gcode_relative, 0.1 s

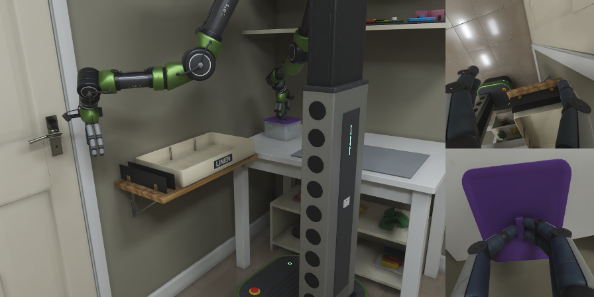R 481 -532 118, 0 0 -100, 7 100 0, 7, tips 0 -12 144, 12 13 146, -12 13 146. L 451 622 235, 2 1 -100, 96 -29 2, 126, tips 0 75 145, 12 -74 147, -12 -74 147. Base. Camera -740 1198 598, 67 -68 -30, -72 -69 -4

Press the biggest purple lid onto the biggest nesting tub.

T1 G91 G1 X0.0 Y0.0 Z0.0 A0.0 B0.0 C0.0 S0.0
T2 G91 G1 X-0.4 Y0.1 Z0.1
